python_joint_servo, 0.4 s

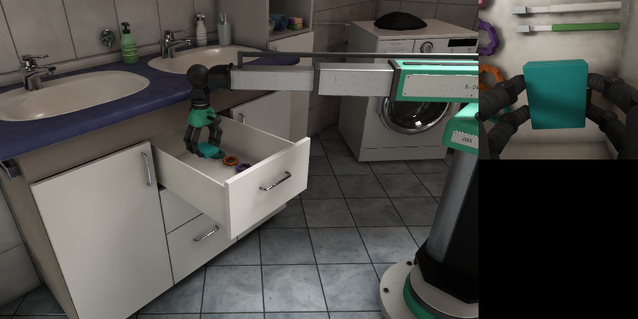R joints 53 189 223 0 -90 -54, 581 -717 125, 0 0 -100, 100 0 0, 55, tips 18 -37 146, 18 34 146, -18 35 146, -18 -36 146. Torso joints 632. Camera 1246 145 688, -60 -63 -49, -71 70 -3
arm.servo_j([0.933, 0.189, 0.223, -0.002, -1.572, -0.936])
arm.gripper.move(0.055)
arm.move_thumb(0.018, -0.037, 0.146)
arm.move_index(0.018, 0.034, 0.146)
arm.move_middle(-0.018, 0.035, 0.146)
arm.move_ring(-0.018, -0.036, 0.146)
torso.move(0.632)

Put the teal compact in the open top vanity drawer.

arm.gripper.move(0.040)
arm.move_thumb(0.018, -0.028, 0.145)
arm.move_index(0.018, 0.020, 0.144)
arm.move_middle(-0.018, 0.020, 0.144)
arm.move_ring(-0.018, -0.021, 0.144)
torso.move(0.584)
